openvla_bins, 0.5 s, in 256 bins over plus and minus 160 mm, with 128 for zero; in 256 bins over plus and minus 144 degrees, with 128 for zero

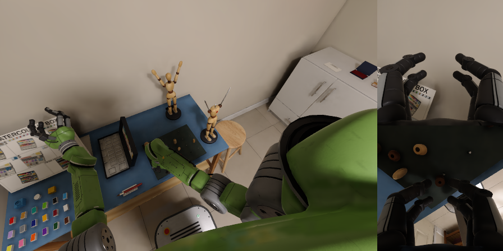R -139 244 864, 0 56 83, 98 14 -10, 27, tips 18 -21 146, 18 22 146, -18 21 146, -18 -21 146. L -571 -31 606, -70 -70 15, 72 -68 15, 51, tips 19 34 147, 18 -34 146, -18 -34 147, -18 34 146. Base. Head -23 56. Camera 1626, 0 -56 -83

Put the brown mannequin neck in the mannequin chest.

128 131 133 128 128 128 41 128 132 129 128 123 127 128 123 128 128 133 128 128 128 128 128 128 128 104 128 128 128 128 128 128 128 128 128 128 128 128 128 128 128 128 128
